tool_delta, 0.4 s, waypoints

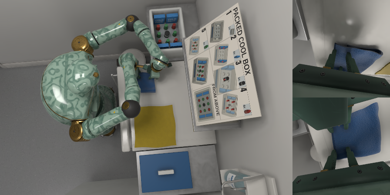R -48 1251 413, 27 96 -6, 3 -7 -100, 29. L 25 1252 408, -26 96 -7, 3 -7 -100, 29. Base. Camera 1277, 0 98 21, 100 0 0

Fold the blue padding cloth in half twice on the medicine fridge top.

R500500502500500500493 L500500503500500500493 B500500500
